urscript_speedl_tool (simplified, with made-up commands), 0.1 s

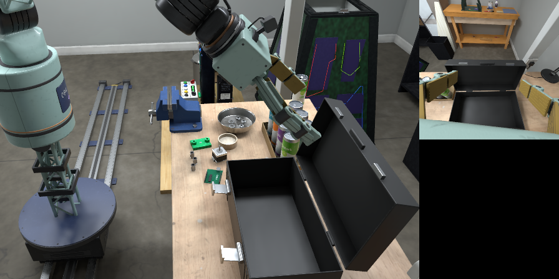R 207 424 670, 73 68 0, -4 5 -100, 176. Base. Camera 1713, 0 59 80, 100 0 0

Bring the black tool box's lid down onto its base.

speedl(in_tool([0.025, -0.008, 0.055, 0.14, 0.06, -0.14]), a=5)
rq_move(0)
set_base([0.000, 0.000, 0.00])
